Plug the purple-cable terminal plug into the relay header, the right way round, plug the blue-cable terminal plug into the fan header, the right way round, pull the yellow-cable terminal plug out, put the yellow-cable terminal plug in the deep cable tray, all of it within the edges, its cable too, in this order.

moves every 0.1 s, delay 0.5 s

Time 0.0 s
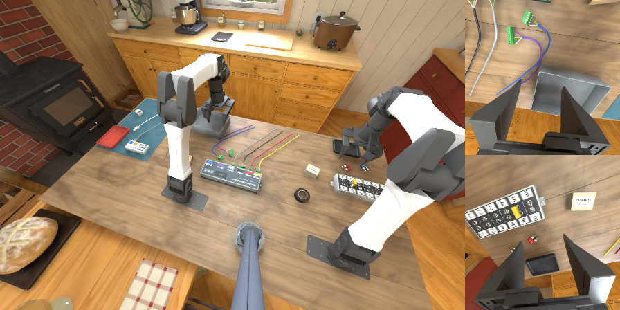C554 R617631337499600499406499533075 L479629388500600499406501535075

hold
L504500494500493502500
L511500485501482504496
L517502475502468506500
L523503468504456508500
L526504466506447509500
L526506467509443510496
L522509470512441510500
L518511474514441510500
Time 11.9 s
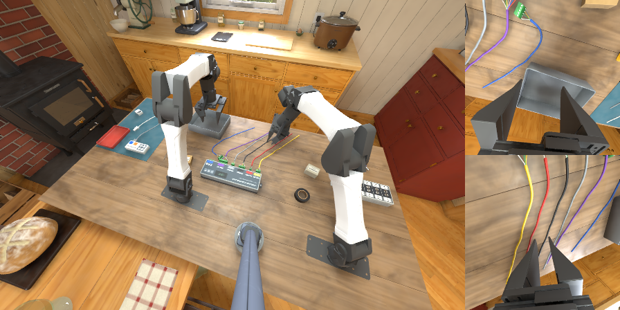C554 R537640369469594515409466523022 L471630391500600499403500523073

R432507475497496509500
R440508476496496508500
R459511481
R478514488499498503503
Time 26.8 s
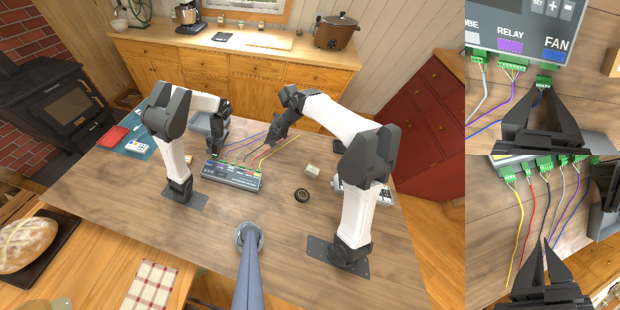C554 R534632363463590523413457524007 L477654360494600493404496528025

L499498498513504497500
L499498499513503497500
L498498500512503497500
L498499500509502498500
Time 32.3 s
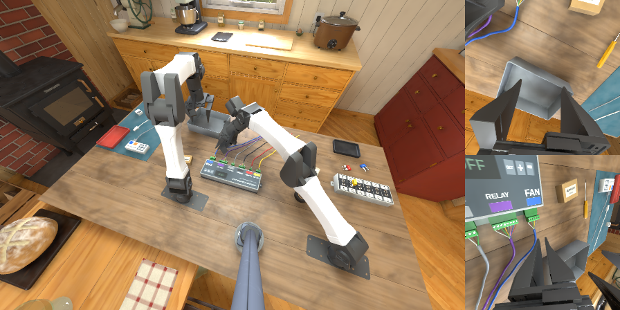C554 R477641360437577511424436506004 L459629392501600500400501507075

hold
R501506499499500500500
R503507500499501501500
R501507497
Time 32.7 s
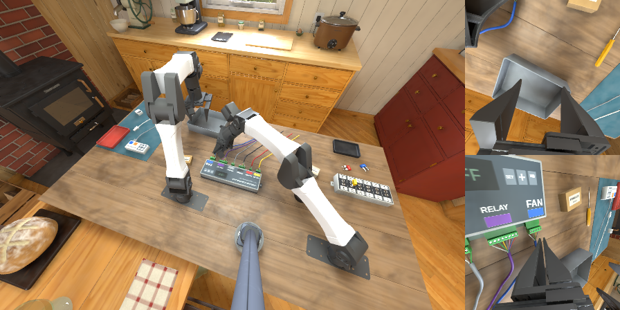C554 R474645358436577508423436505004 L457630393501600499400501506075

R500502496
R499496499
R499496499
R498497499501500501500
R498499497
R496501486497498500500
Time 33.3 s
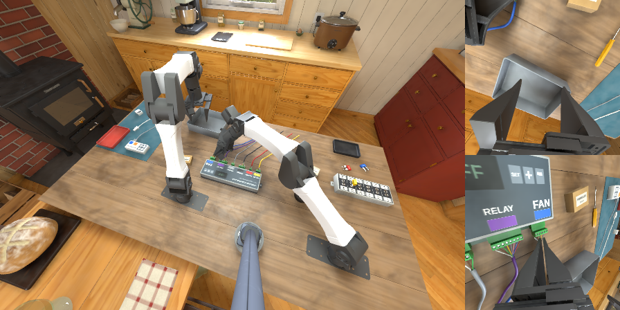C554 R475650357437578507423437506004 L457630393501600499400501506075

R493504475494496499500
R493505474493496499500
R494504475
hold
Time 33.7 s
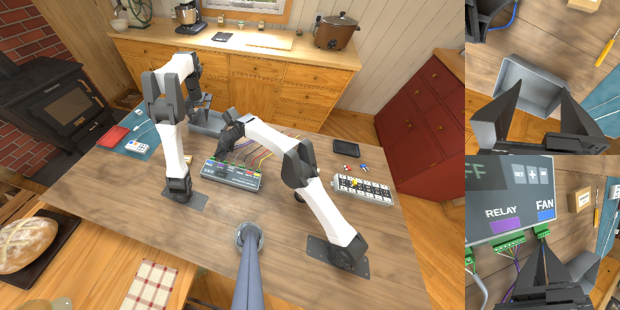C554 R475650357436577508423436506004 L457630393501600499400501506075

hold
R494503476493495499500
R493502471491494500500
R488503442482489499500
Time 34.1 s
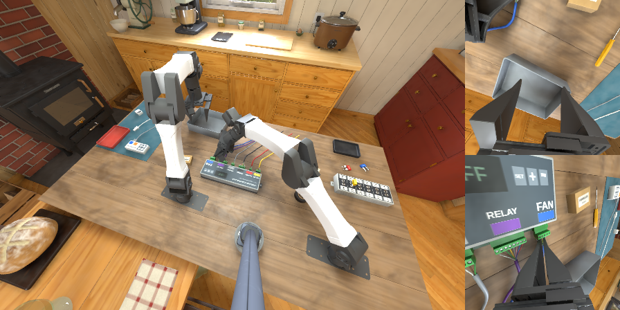C554 R474650356436576507424435506004 L457630393501600499400501506075

R484505407472482499500
R482505374461476498500
R481503351453472497500
R482504347451472496500
hold
R483505350
hold
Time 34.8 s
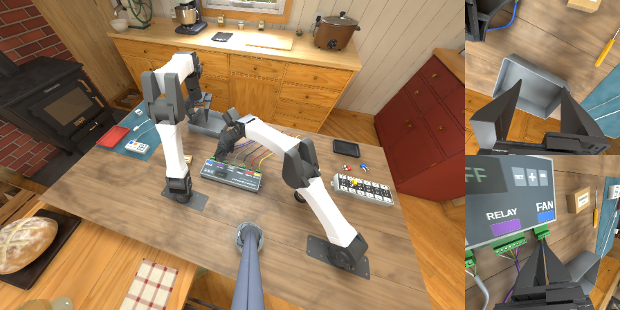C554 R474650355435576506424435506004 L457630393501600499400501506075

hold
R483506358454473495500
R485508392466479497500
R491506452485490499500
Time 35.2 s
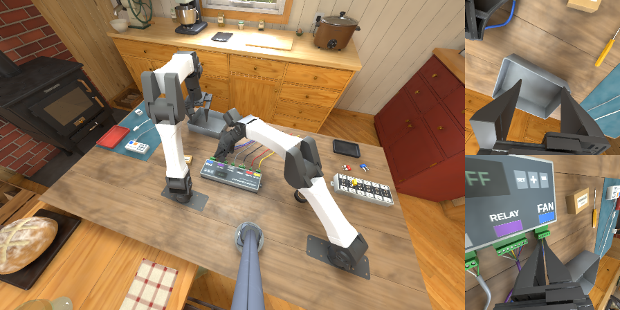C554 R473650353434575505425434506004 L457629393501600499400501506075

R497501489497498500500
R497500495498499501500
R498499491496498501500
R500499489
hold
R499500487
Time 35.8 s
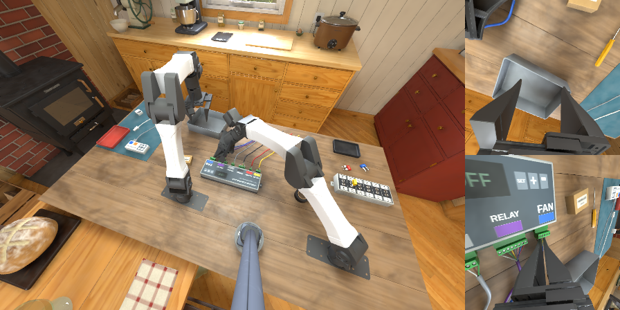C554 R474650354435575507425434506004 L457629393501600499400501506075

R497504480493496499500
R496512463489493497500
R495523417473485492500
R497534364454477486500
R502534315435470479500
R506532293425468476500
R508532293425468476500
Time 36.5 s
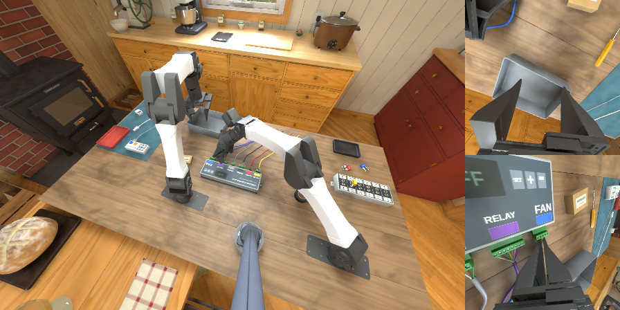C554 R473650356435575510425434505004 L457629393501600499400501506075

R509532295
hold
hold
R500498501500500500500 L500500500500500500500
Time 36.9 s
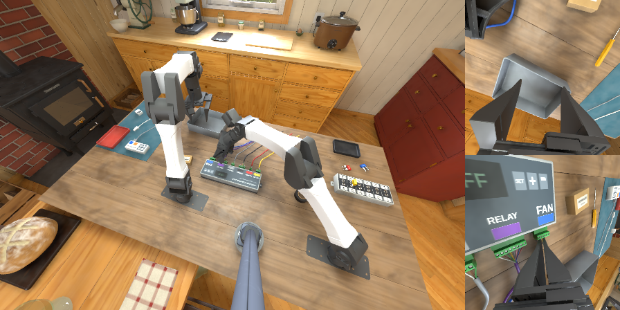C554 R473650353435576506424435505004 L457629393501600499400501506075

hold
hold
hold
hold
R500502484
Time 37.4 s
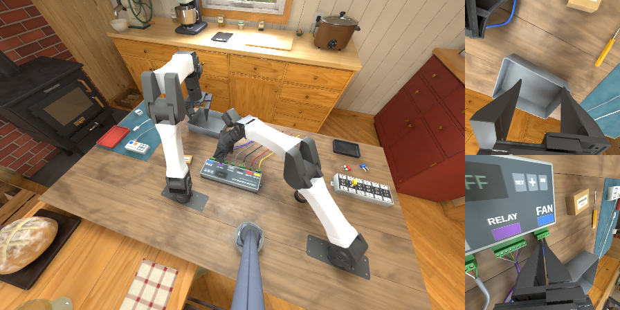C554 R472651351436576504424435505004 L457629393501600499400501506075

R499502488494497501500
R498502494498498501500
R497502498500499501500
R497502498
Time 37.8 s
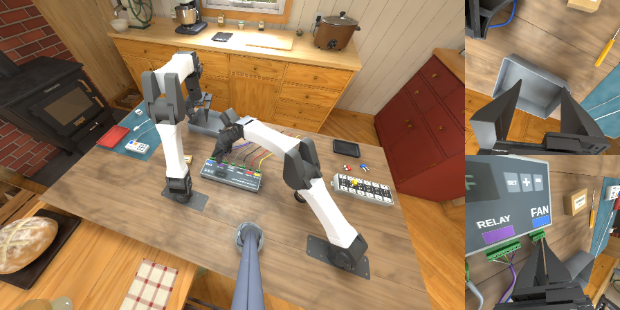C554 R472650356436576512424435503004 L457629394501600499400501506075

R498503497500499500500
hold
hold
hold
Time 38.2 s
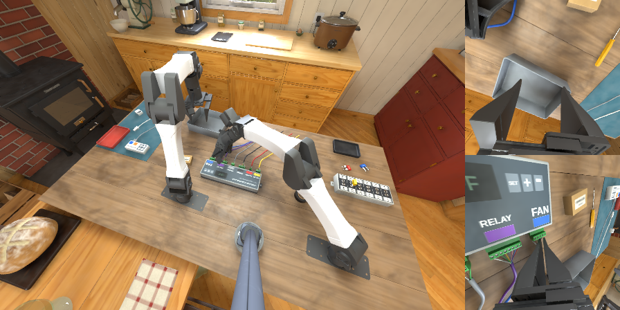C554 R472649356436576512424435504004 L457629393501600499400501506075

hold
L500500500
hold
hold
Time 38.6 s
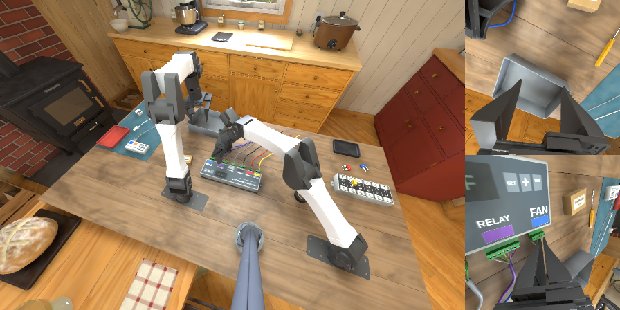C554 R472649356436576512424435503004 L457629393501600499400501506075

R499489498
R502476501500500499505
R519463512502503497500
R538462525504505496510 L502501499500500500497
R559479531502508492500 L515504497499501500500
R571491533501509490515 L531508493497502499500
R574492531501509490500 L549510487496504499495
R574489525502509490506 L560513482495504500490
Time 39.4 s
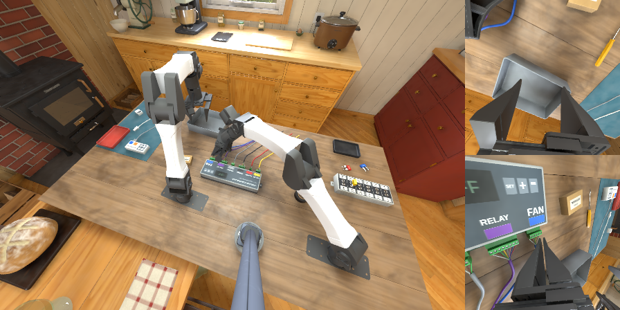C554 R473644356436576512424436504004 L457629393501600499400501506075

R574489519502508490500 L565514475495504500500
R574491514501508490505 L566514470494504501494
R575495510499508490500 L564514464494505501500
R577497507498508490506 L563514460495505502495
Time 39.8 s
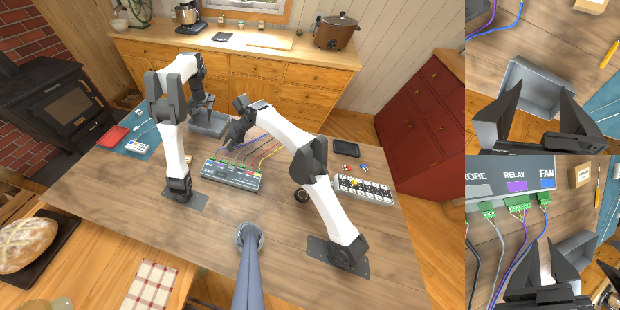C554 R491641366445582518418443510019 L463630392501600499400501508067

R579497503497507490500 L559512455495505502500
R580495499497507490506 L557511452495504502494
R579492494497507490500 L554511448496504503500
R578490489496507490506 L551511446496504503495
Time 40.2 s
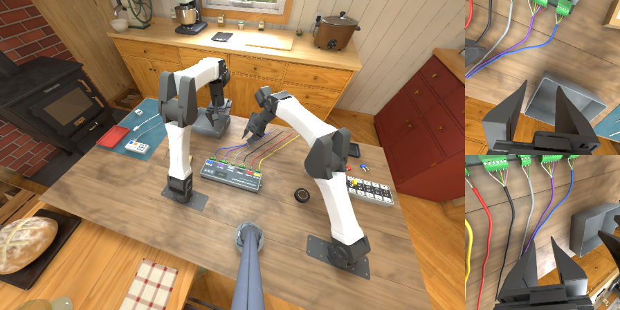C554 R516638373457587524414452518030 L485633385501600494401502513056

R577490484495507490500 L546511443496505504500
R576491480495506491505 L541512441496505504495
R575492474494506491500 L535513439497504504500
R573493469493506492507 L529515442497504504500
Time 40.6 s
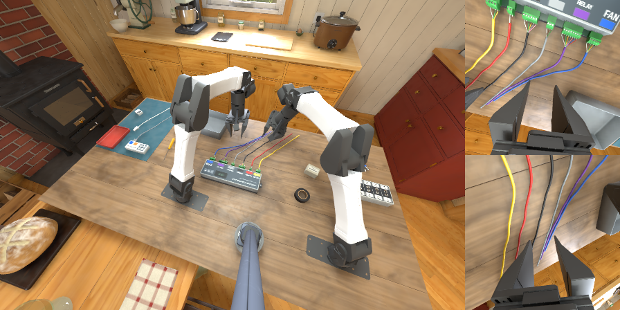C554 R542639375469592524411463527042 L505636370499599490402501519045

R570492464493506492500 L519521457
R568490459492506493506 L511525474498502503500
R564489454492506493500 L504521487
R561489449491506494506
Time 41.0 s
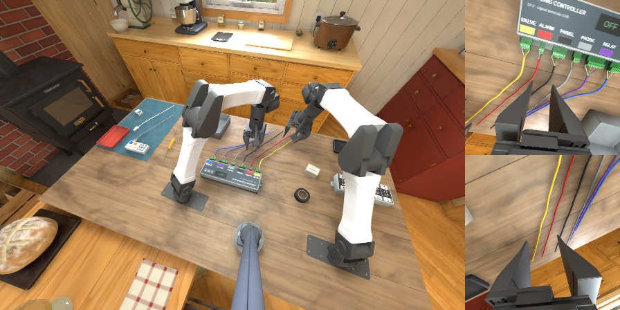C554 R567637371481596520410475536053 L521638352495599487403498525035

R556490447491505494500 L500507497
R551490448491505495500
R540491456492504497500
R528493465494503498500
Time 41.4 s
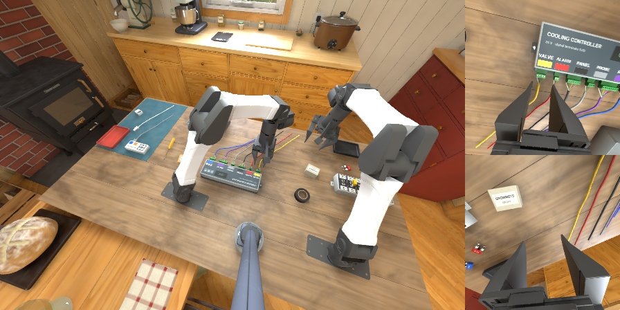C554 R591635360491599513412486545066 L528644339492599486404496528035

R517495478
R508496487498500499500
R503497494
L500505498
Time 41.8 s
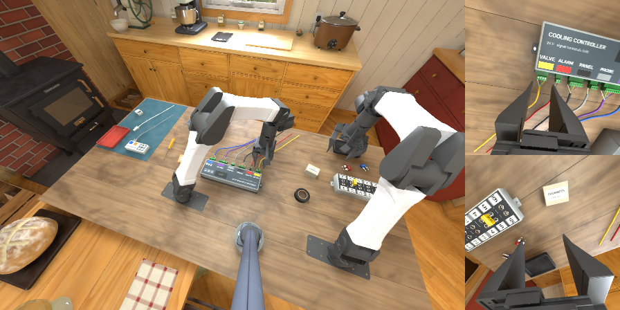C554 R610633343498600503414497551072 L528645338491599486404496528035

L500506498
L499514498500499501500
L499522498500499500500
L499525498
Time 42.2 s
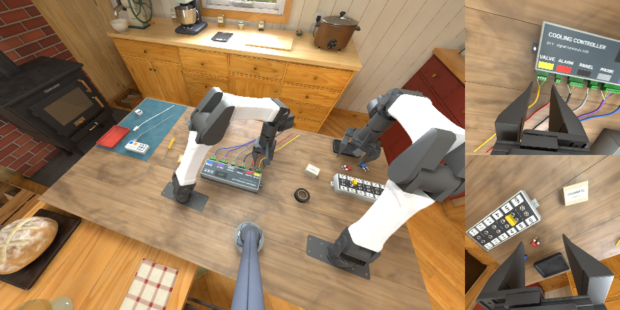C554 R615632337499600498415500553072 L528645338491599486404496528035

L499522498
L500518498
L500515498
hold
L499508498499500502500
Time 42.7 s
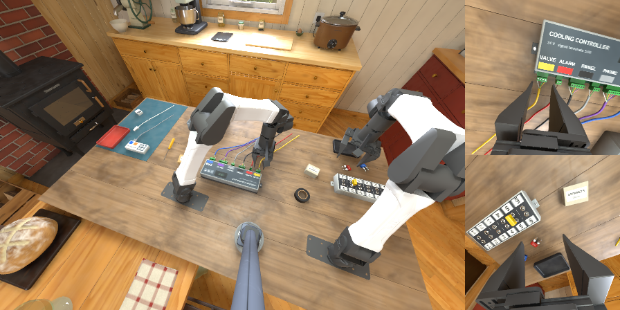C554 R616632337499600498415500553072 L528648338492599486404496528035

hold
hold
L500504499500500501465
hold
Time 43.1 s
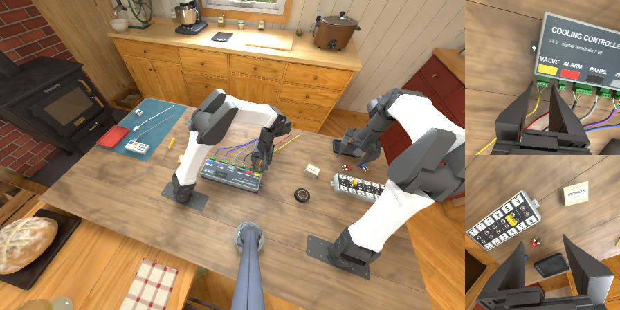C554 R615632337499600498415500553072 L528653338493599486404497528035

hold
hold
hold
hold
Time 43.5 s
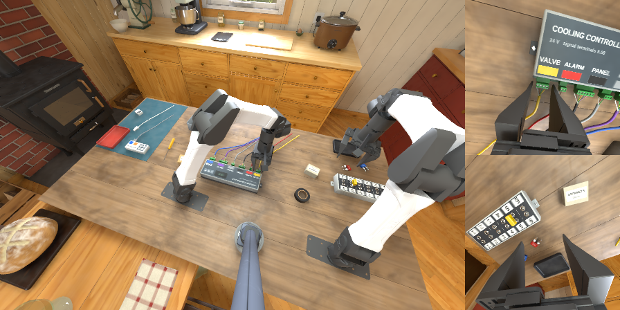C554 R615632337499600498415500553072 L528654338492599486404496528035

L511501521507499495500
L523497542515497489500
L535494559522496485500
L545490577529494479500
L555484596537492474500
L561478611543490470500
L558477603540491471500
L528480551520495485500
L501492493498502500500
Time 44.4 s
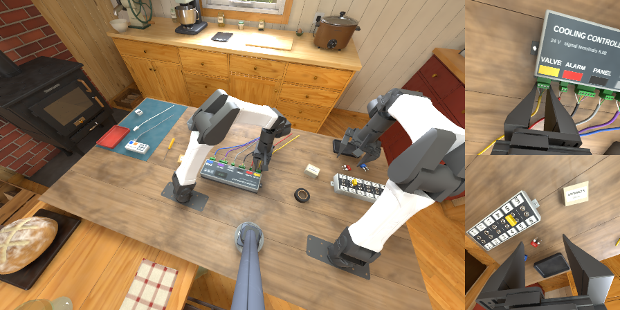C554 R615632337499600498415500553072 L528655339493599487404497527020

L486497463486506508500
L485497463485506508500
hold
L499498493
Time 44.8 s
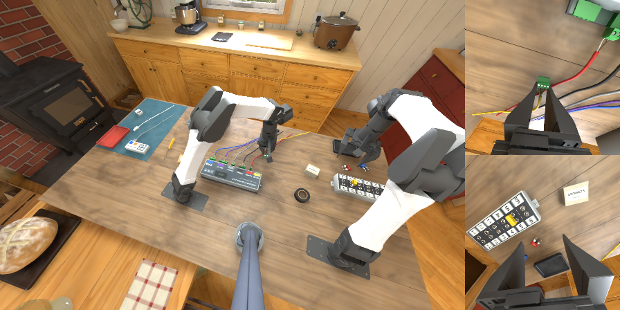C554 R615632337499600498415500553072 L541652364514597519403510520020

hold
L502496500
L501483505502501499500
L499468511505501498500
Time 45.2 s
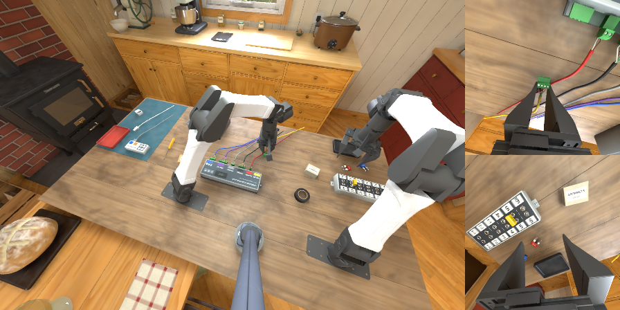C554 R615632337499600498415500553072 L539651359511599512403508522020

L493455517508502498500
L484446522510502498500
L471445528514503499500
L460448532517504500500
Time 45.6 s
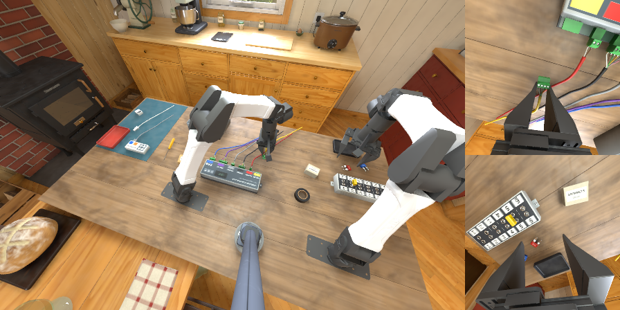C554 R615632337499600498415500553072 L538650356509599508403507523020

L455450536520505501500
L452452538522504501500
L448455534522503503500
L445456530522502505500
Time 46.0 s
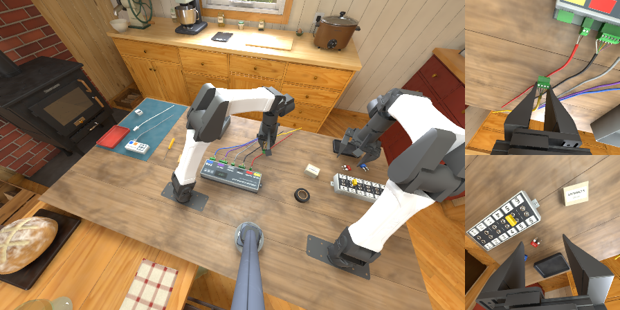C554 R615632337499600498415500553072 L536640361509599513403506525020

L443455526521501507500
L441454523521500508500
L439453519520499508500
L437453515520497509500
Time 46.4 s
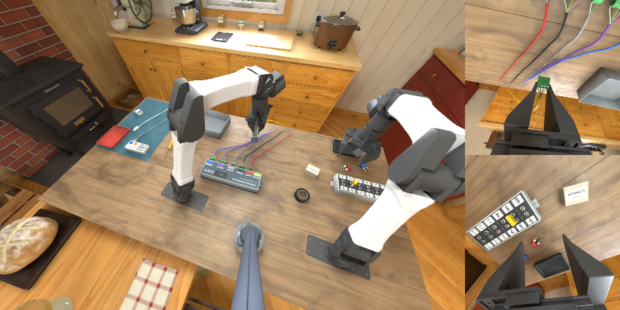C554 R615632337499600498415500553072 L522623373510593534405499531020

L437454509519496511500
L436455504518495512500
L435458499517494512500
L434462497516493512500
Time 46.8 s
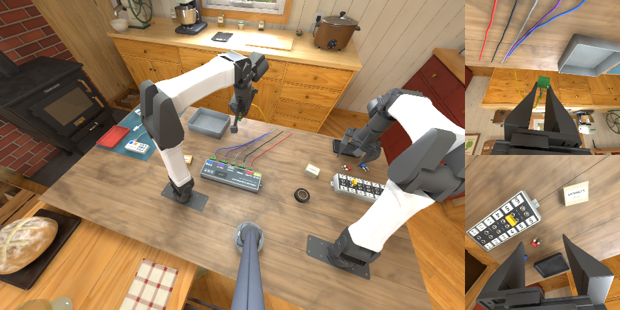C554 R615632337499600498415500553072 L504609382504583555406485531020

L434470497513494511500
L435479499509494509500
L436490505505495506500
L439498510503497503500
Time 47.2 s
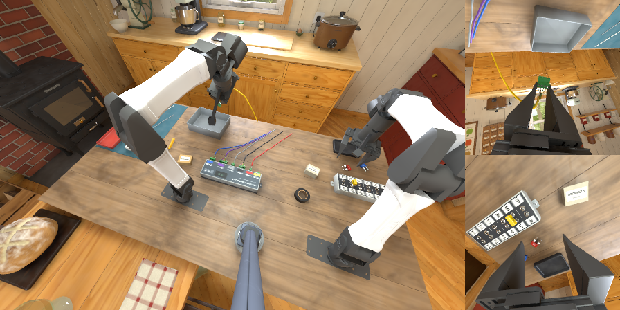C554 R615632337499600498415500553072 L485595385494571570408470524020

L445503512502499502500
L451504511
L461503509503501501500
L471502507503501501500
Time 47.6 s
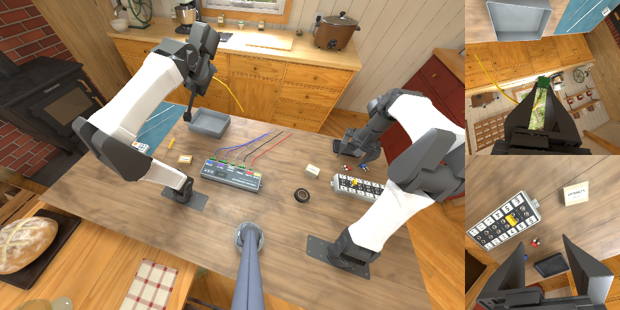C554 R615632337499600498415500553072 L460583384479556580412453510020

L483500504
hold
L497499501
hold
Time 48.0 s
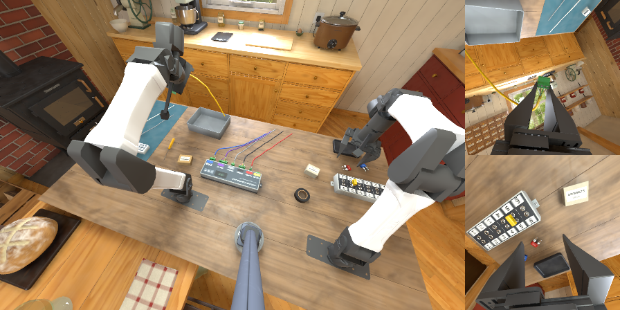C554 R615632337499600498415500553072 L441583388475554580414450507020

hold
hold
hold
hold
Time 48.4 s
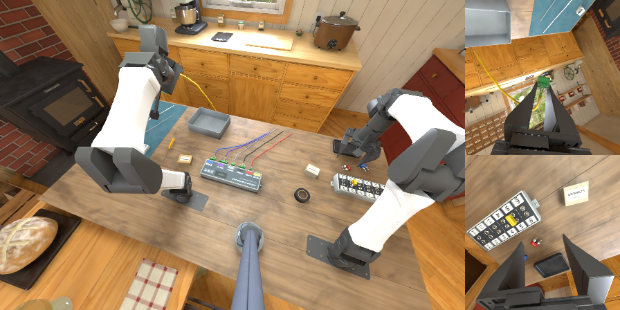C554 R615632337499600498415500553072 L434584389475553581414449506020

hold
hold
hold
hold
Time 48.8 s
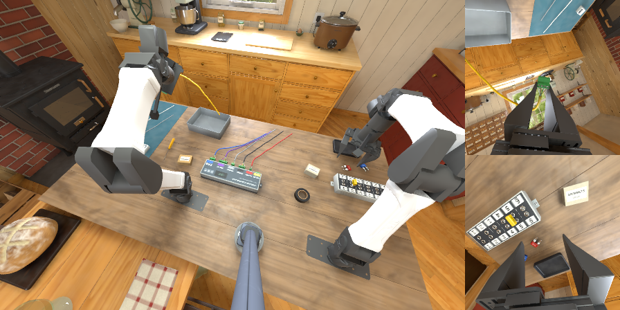C554 R615632337499600498415500553072 L433584389475553581414449507020

hold
hold
hold
hold
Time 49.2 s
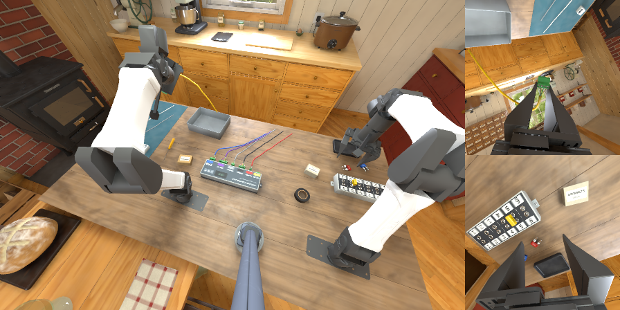C554 R615632337499600498415500553072 L433584389475553581414449507020

hold
hold
hold
hold
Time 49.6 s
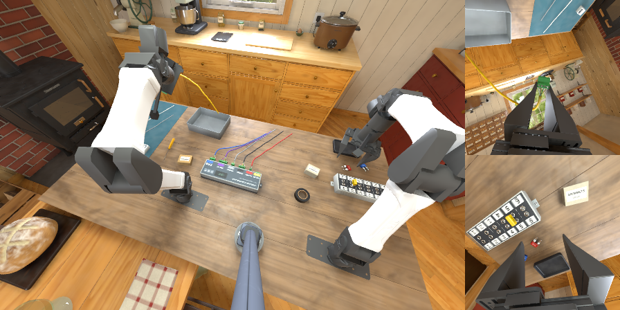C554 R615632337499600498415500553072 L433584389475553581414449507020

hold
hold
hold
hold
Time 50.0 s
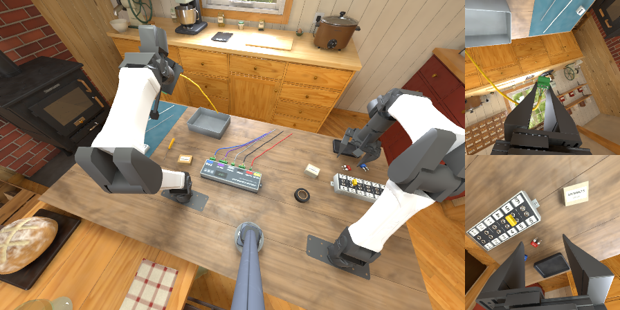C554 R615632337499600498415500553072 L433584389475553581414449507020

hold
L496517500492503501500
L492536499483506502500
L489550493475506501500
